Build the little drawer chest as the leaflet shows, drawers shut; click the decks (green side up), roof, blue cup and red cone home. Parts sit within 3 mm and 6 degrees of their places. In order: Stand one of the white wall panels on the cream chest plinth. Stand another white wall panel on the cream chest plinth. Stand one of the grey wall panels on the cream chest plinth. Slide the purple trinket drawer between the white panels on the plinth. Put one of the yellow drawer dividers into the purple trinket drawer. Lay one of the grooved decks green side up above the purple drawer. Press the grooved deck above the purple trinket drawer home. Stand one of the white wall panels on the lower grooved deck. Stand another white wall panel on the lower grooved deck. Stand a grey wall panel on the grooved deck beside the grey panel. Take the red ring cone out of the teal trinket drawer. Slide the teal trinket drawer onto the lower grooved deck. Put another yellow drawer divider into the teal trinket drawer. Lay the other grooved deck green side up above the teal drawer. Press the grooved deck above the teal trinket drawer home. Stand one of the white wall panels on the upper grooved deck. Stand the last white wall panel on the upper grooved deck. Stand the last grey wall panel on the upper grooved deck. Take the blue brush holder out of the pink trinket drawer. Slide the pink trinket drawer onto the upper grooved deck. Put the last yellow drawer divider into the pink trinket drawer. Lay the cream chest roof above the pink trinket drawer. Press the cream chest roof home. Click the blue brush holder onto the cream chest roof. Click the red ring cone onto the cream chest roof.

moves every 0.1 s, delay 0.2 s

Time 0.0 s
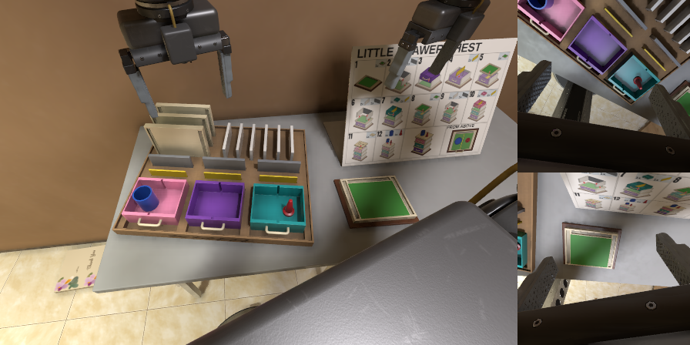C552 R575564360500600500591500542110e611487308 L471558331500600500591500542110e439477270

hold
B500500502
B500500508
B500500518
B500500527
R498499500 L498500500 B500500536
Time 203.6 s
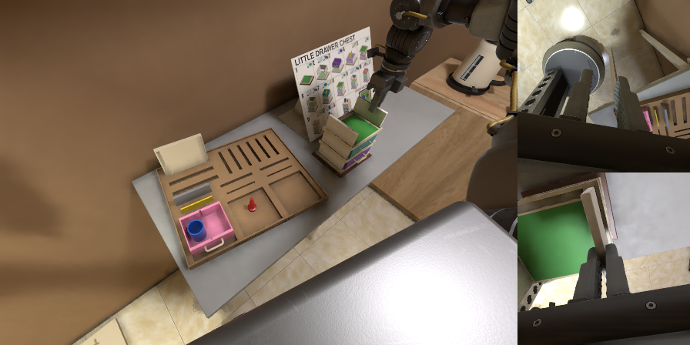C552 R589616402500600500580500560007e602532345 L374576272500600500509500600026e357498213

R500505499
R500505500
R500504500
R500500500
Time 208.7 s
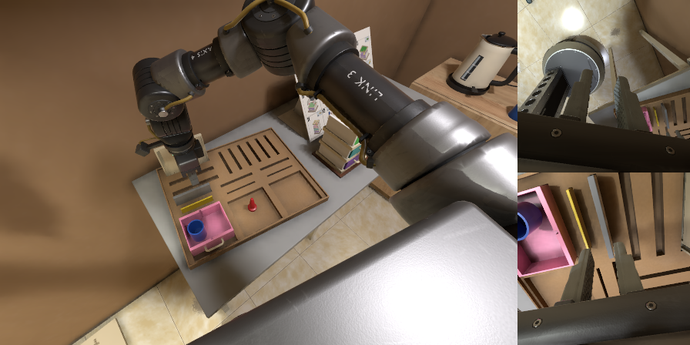C552 R451636348501600500454500589024e505538345 L374576272500600500509500600026e357498213

R500509500
hold
hold
R500500500
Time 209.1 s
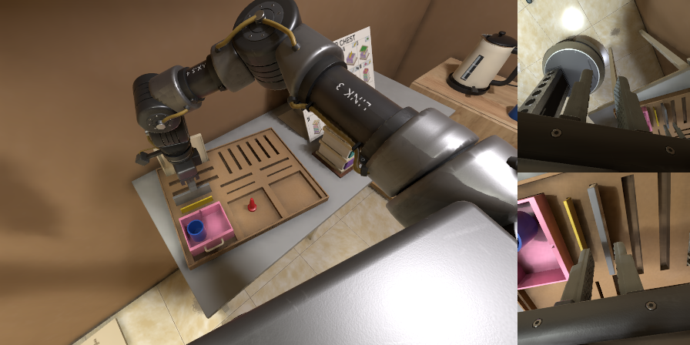C552 R450640347500600500453501588024e504541344 L374576272500600500509500600026e357498213

hold
R501503501
R501509501
R500516501500499501500
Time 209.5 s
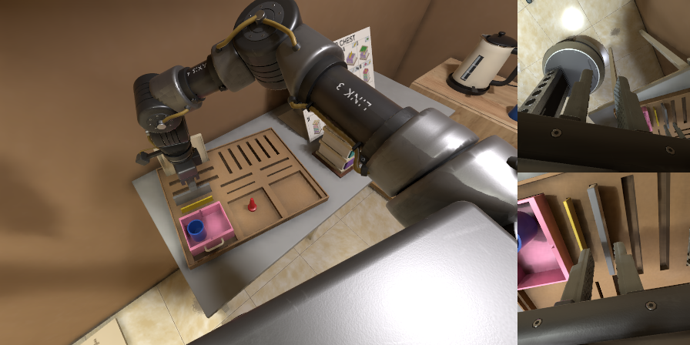C552 R450640347500600500453500588024e504541344 L374576272500600500509500600026e357498213

R500523500
R500524500
R500521500
R500513500
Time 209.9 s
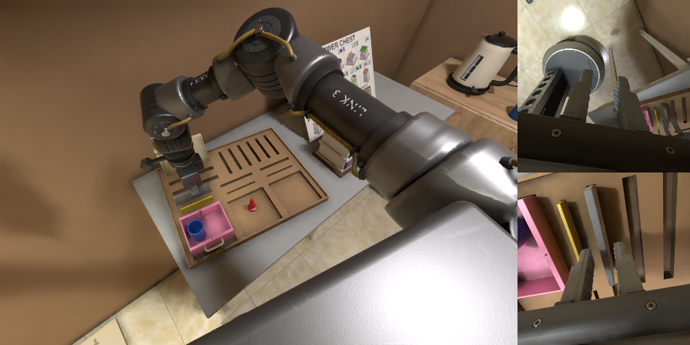C552 R450648348500600500453500588024e503547344 L374576272500600500509500600026e357498213

hold
R500501500
hold
R500500500500500500476
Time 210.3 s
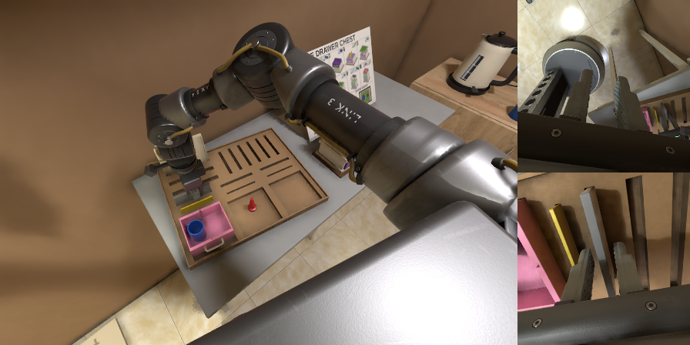C552 R449652348499600500453500588024e503550344 L374576272500600500509500600026e357498213

hold
hold
hold
hold
hold
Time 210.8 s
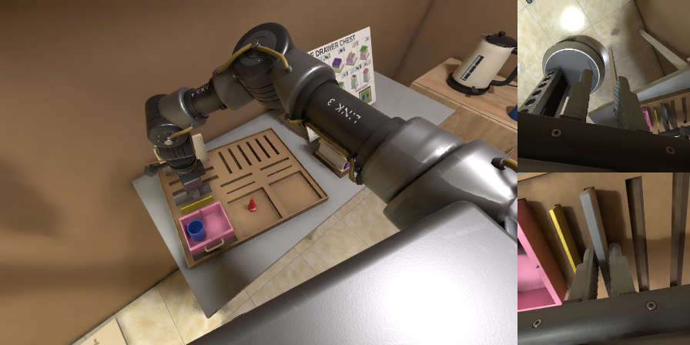C552 R450652347499600500453500588007e503550344 L374576272500600500509500600026e357498213

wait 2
R501494500
R501486500
R500474500
R500465500e503473500
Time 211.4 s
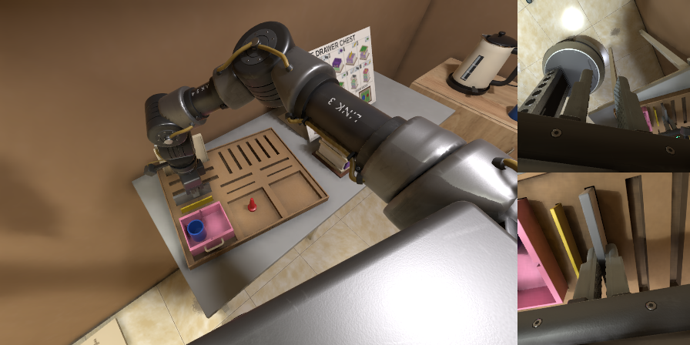C552 R450649348499600500453500588007e503548344 L374576272500600500509500600026e357498213

R500454500e504465499
R500445500e507459498
R500440499e509458497
R502439500e510457495
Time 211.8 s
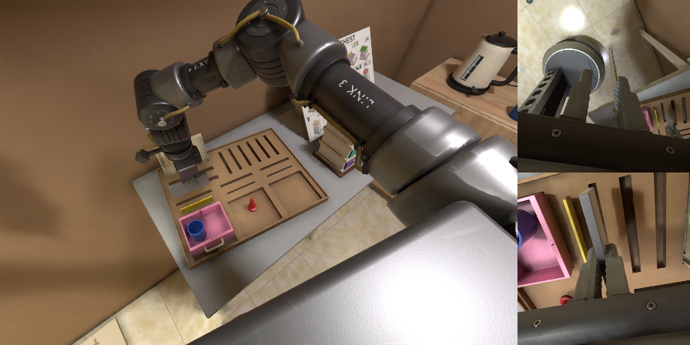C552 R449633348499600500453500588007e506536344 L374576272500600500509500600026e357498213

R505440502
R511441505
R521446510500499499500
R532453515
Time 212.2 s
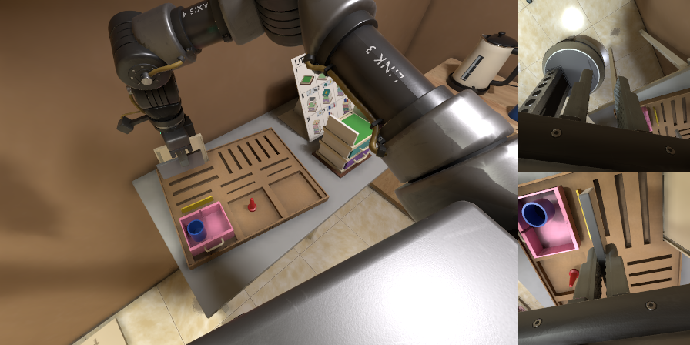C552 R451609349499600500453500588007e511520343 L374576272500600500509500600026e357498213

R542465521
R549476524500499500500e547480509
R553488526500498500500e549487510
R555494527500498500500
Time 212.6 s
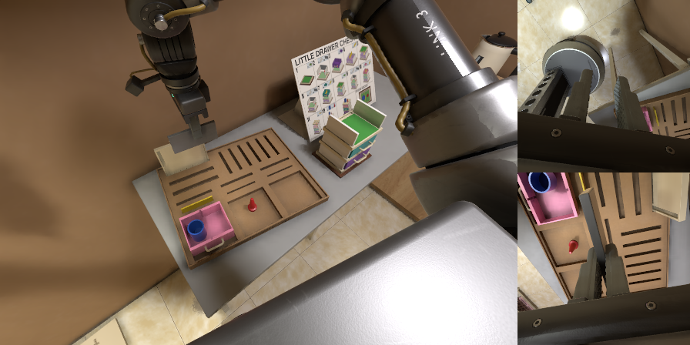C552 R464595354500600500452500588007e521511344 L374576272500600500509500600026e357498213

R555499527499498499500
R554500527500498499500
R554500527500498499500
R555500527500498500500e545499502
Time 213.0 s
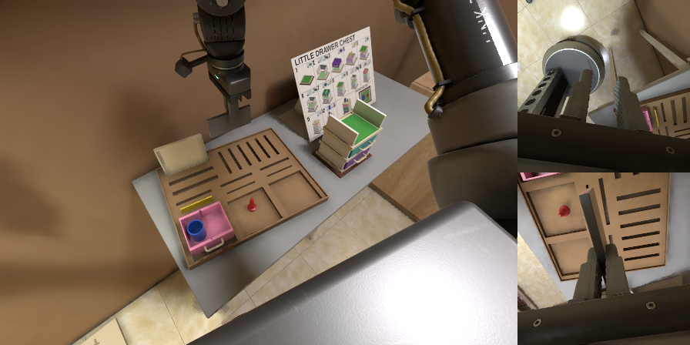C552 R487593366500600500449500586007e545508349 L374576272500600500509500600026e357498213

R555500526500498500500e543499499
R555499527500498500500e541500498
R555499527500498499500e538502497
R555499527500498499500e536502496
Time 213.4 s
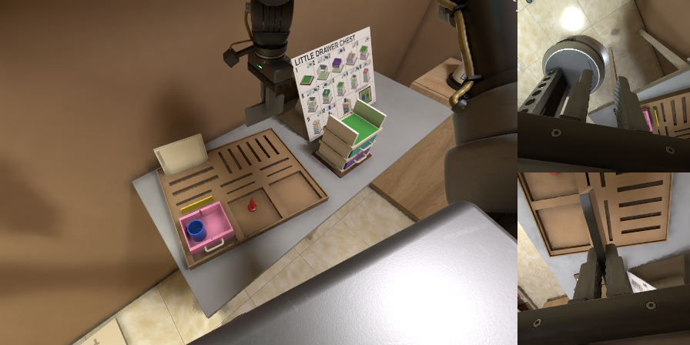C552 R506593375499600500447500585007e559507349 L374576272500600500509500600026e357498213

R554500527501498500500e533503495
R554500527501498500500e530503495
R555500527
R555500526500498499500
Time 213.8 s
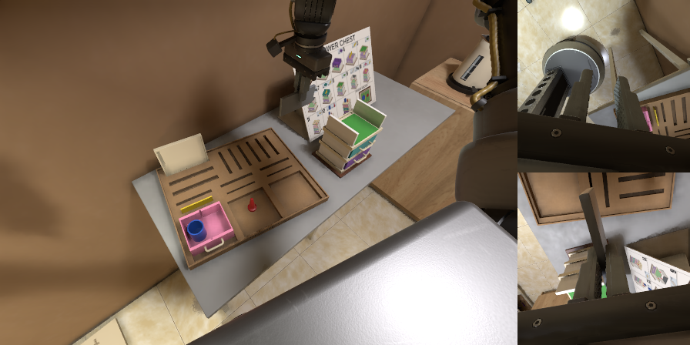C552 R528593386499600500444500583007e573508348 L374576272500600500509500600026e357498213

R555500527
R554500527500498499500
R553503527501498499500
R550510524
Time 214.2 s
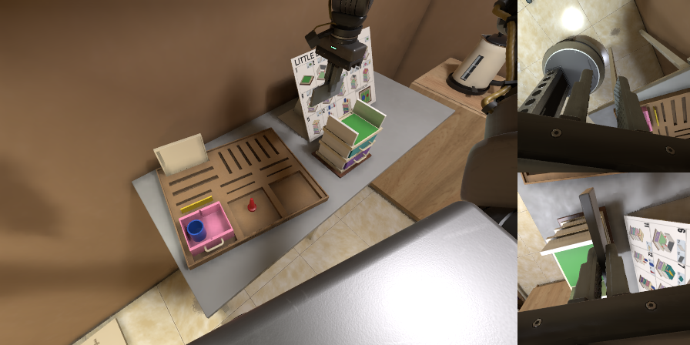C552 R552593398500600499442500581007e584511346 L374576272500600500509500600026e357498213

R536527518501499500500
R522542511
R509549506e509534509
R502544502e507532508
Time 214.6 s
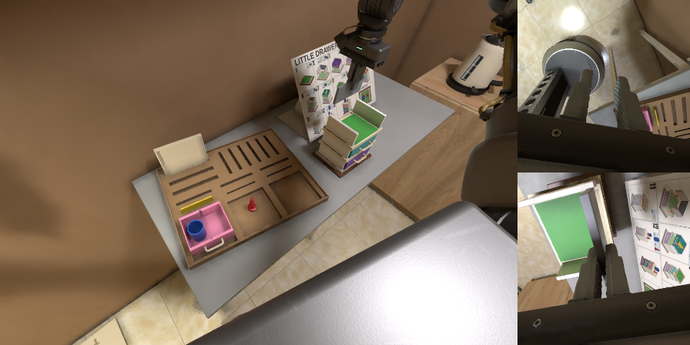C552 R567602405500600500441500580007e587519348 L374576272500600500509500600026e357498213

R500533500e505525506
R500520499e503516504
R500509499e502509502
R500504499
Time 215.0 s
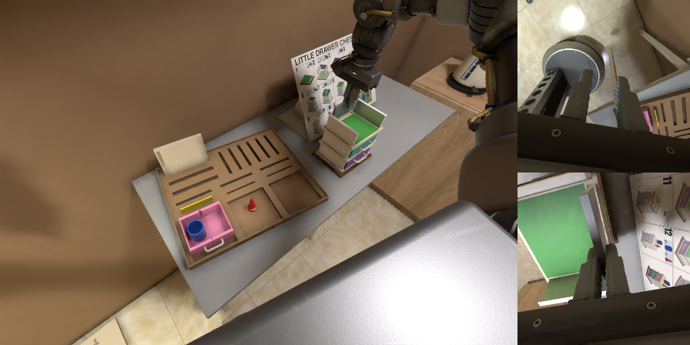C552 R568616405500600500441500580007e589529350 L374576272500600500509500600026e357498213

hold
hold
hold
R499500500
R499502500
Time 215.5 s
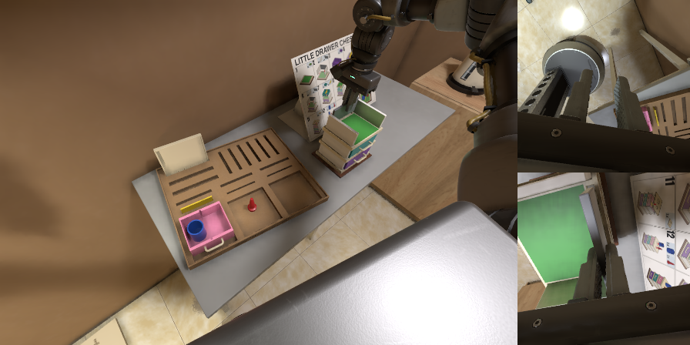C552 R568617405500600500441500580007e590530350 L374576272500600500509500600026e357498213

R499505500
R499506500
R499506500
R500505499
R500499500
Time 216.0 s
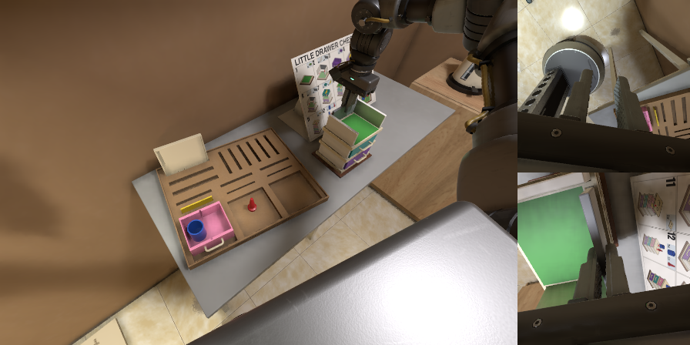C552 R568619406500600500441500580007e590530351 L374576272500600500509500600026e357498213

R500497500500500500500
hold
hold
R500500500
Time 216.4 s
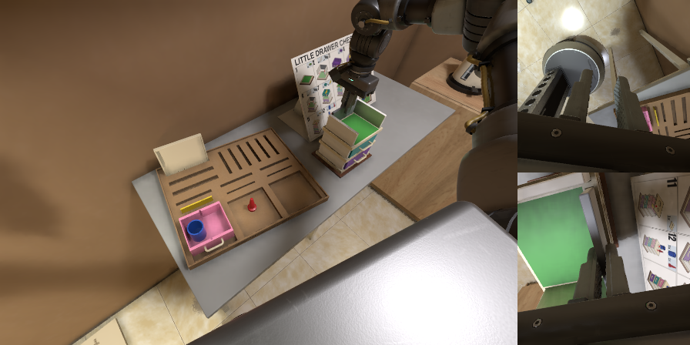C552 R568619405500600500440500580007e589531350 L374576272500600500509500600026e357498213

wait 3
R501500499
R501501499499499501500
R501502499
R500504500500500500500
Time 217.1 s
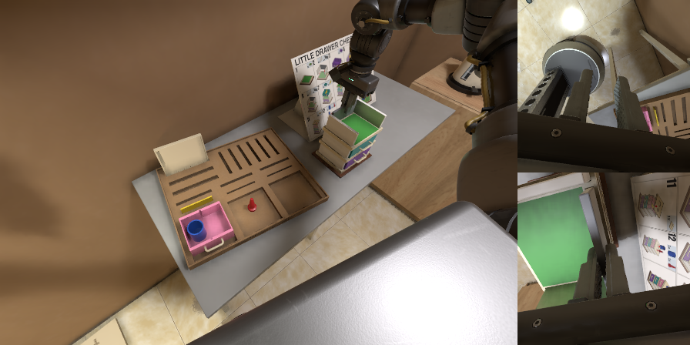C552 R568619405499600500440500580007e590531351 L374576272500600500509500600026e357498213

R500504500
hold
R500500500
hold
